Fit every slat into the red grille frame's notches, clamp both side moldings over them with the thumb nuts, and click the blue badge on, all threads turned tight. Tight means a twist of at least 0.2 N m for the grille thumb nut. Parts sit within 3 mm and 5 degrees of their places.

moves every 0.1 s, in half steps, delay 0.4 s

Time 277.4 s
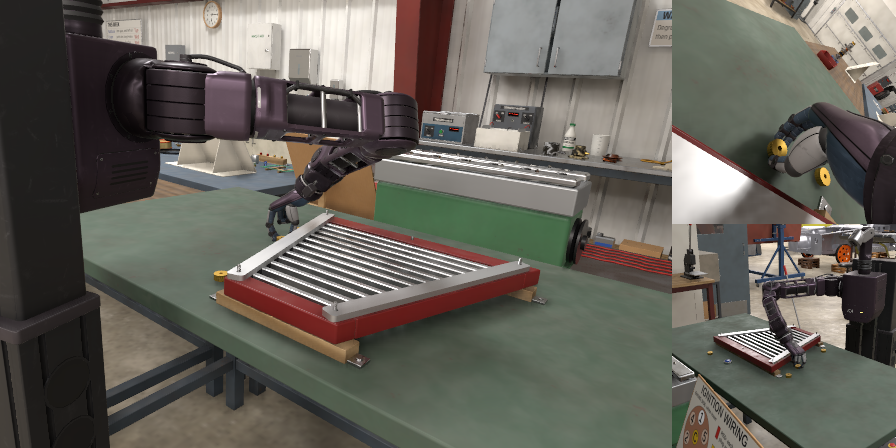C516 R475578501500600500407500537019t513522604i520554605m506553606r492533552l483533547e521510439

R556428539t501509498m499495498r500501498l500501499
R577458554500502500500t501510498i499495499m499494498
R582486557t501512497i499494498m499494497
R576500555r499501499l500501499
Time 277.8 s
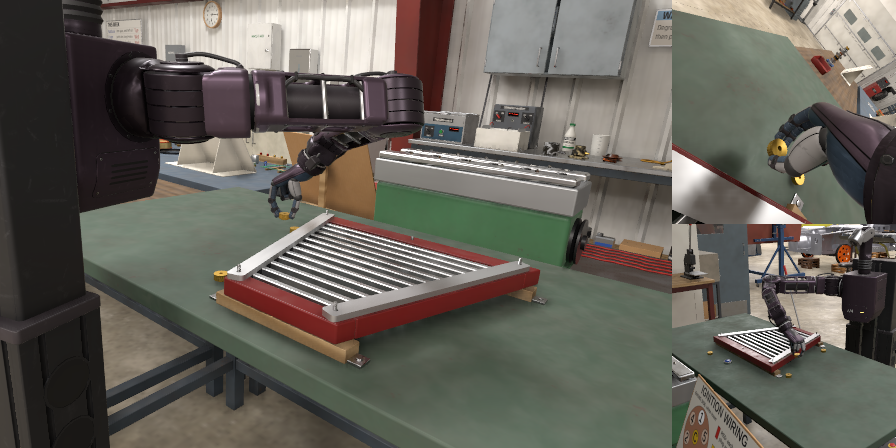C516 R476563502500600500407500537019t513522604i520554605m506553606r492533550l482533544e522502436

R556508542e483510539
R535516527m500495498e486506527
R516516511
R506512502t500508498i500496499m500497499r500501499
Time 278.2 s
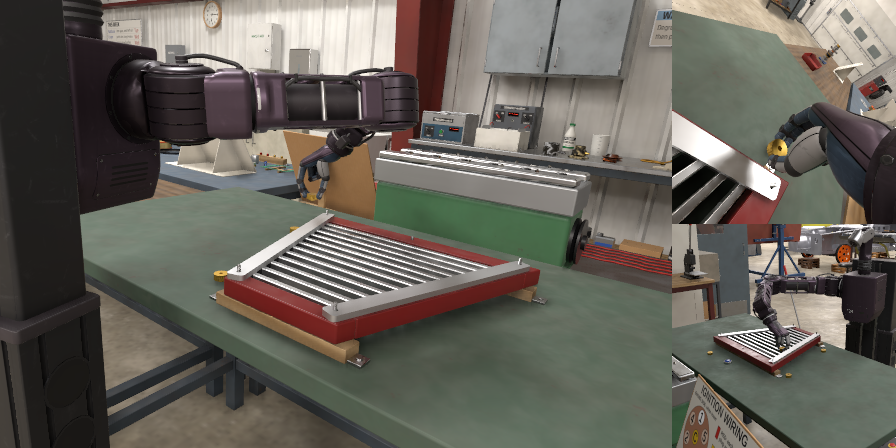C516 R492555512500600500407499537018t513523605i520554605m505553605r492534548l482534544e520501440

hold
Rr500501500
hold
hold
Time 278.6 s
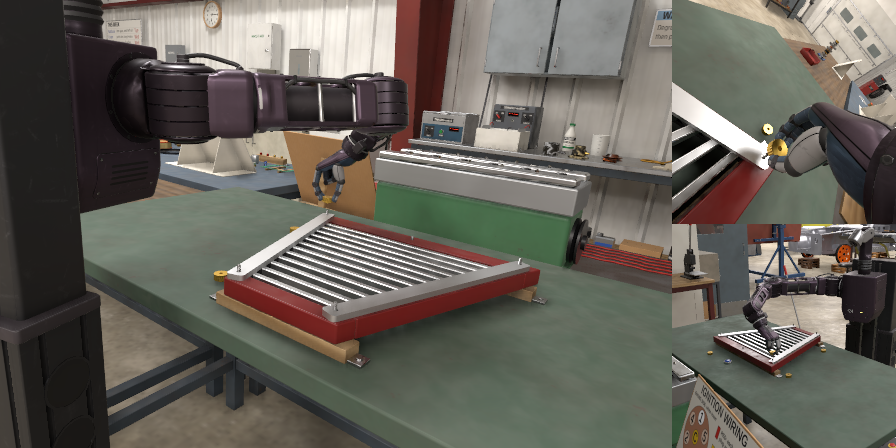C516 R499558517500600500407500537018t513523605i520554605m505552605r491535547l482535543e518503446

R497502500
R497508500
R496510499
R497510498
R498510499
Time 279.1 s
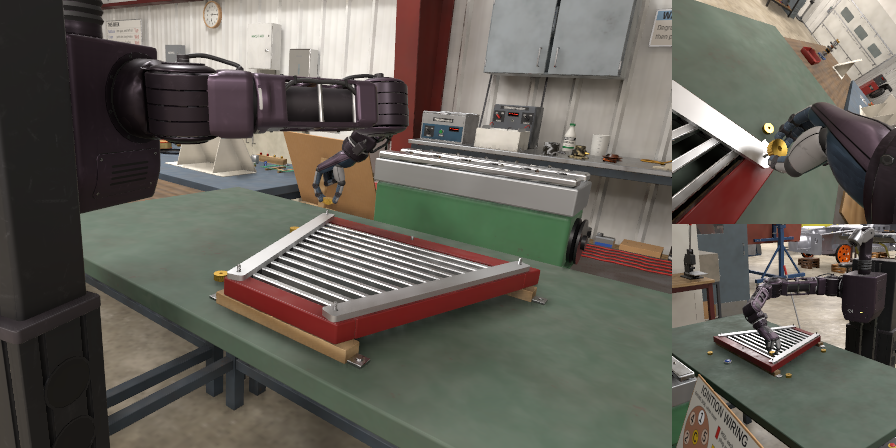C516 R499558517500600500407500537018t513522604i520554605m505553605r491536547l482535543e518503446

R498508499
R498506499
R497506498
R497508498
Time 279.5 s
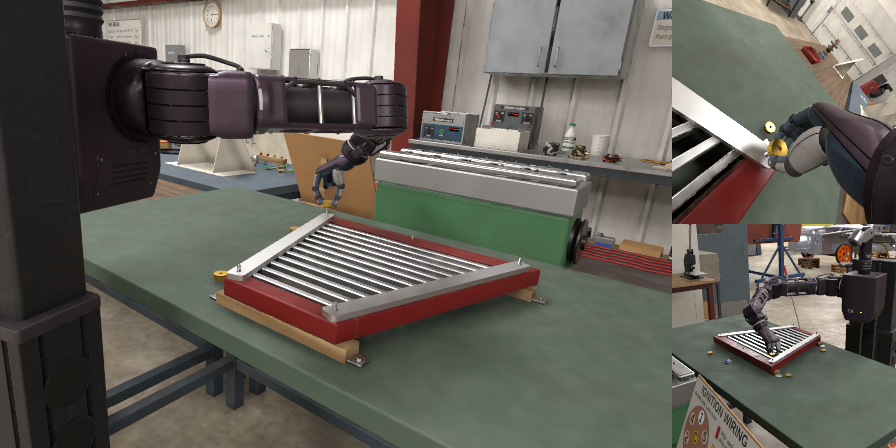C516 R499560517500600500407500538018t513522604i520554605m505553605r491536547l482535543e517504447

R498508499
R497508500
hold
hold
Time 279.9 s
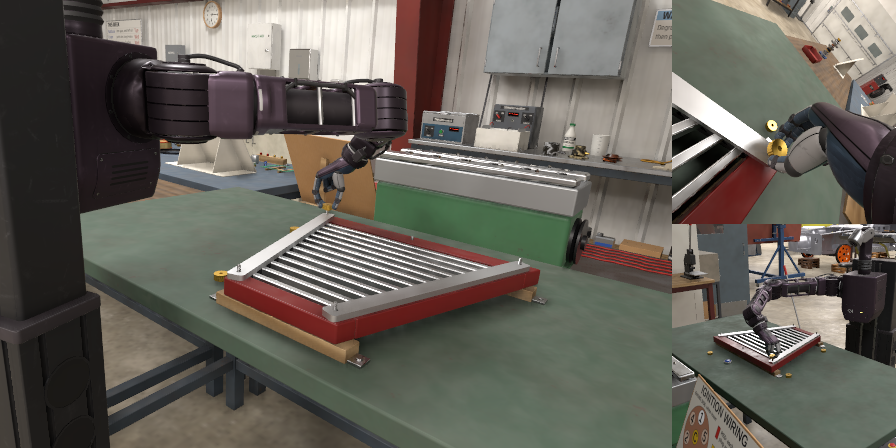C516 R499562517500600500407500538018t513522604i520554605m505553605r491536547l482535543e517505447

hold
R498500499t500506498i499497499m500497499
Rt500502500i500499500m500499500
Rt500499500i500501500m500501500
